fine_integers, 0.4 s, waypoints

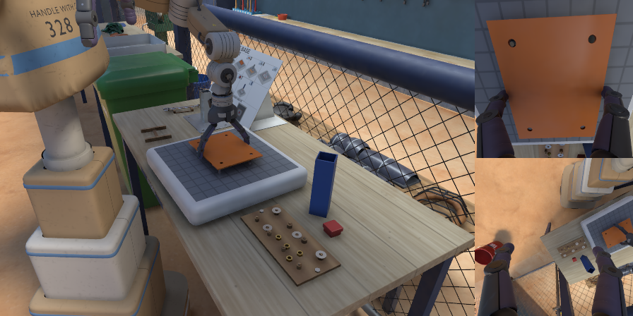R 322 -347 529, 0 0 -100, 0 100 0, 126, tips 0 -74 146, 0 74 147. L 419 123 94, 0 0 -100, 84 54 0, 126, tips 0 82 141, 0 -80 142. Base. Camera 502 -813 599, -4 87 -50, 100 4 -1
32240,-34699,52856,-14,-31402,-30,12610,0,-7438,14612,0,7362,14674,41878,12256,9437,14987,27577,25,12610,0,8210,14131,0,-7991,14217,0,0,0

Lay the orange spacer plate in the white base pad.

32238,-34725,52851,-15,-31413,-25,12610,0,-7436,14613,0,7360,14675,41455,11870,9413,15051,27693,76,12610,0,6715,14706,0,-5616,14971,20,1,-1
